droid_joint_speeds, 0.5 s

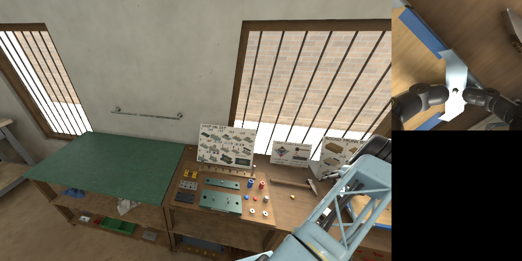R joints 69 59 5 63 -7 59 -84, 388 -797 74, -4 0 -100, 93 35 -4, 17, tips 0 -22 158, 30 105 172, 0 18 159, -30 101 173. Torso joints 479. Base. Head -12 33. Camera 27 184 870, 82 -18 -55, -21 -98 0

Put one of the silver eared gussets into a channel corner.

[0.00, 0.00, 0.00, 0.01, 0.00, -0.01, 0.00, 0.88, 0.000, -0.005, 0.003, 0.000, 0.000, 0.000, 0.000, 0.010, 0.004, 0.000, 0.000, 0.000, 0.000, 0.000, 0.000, 0.000, 0.00, 0.00]
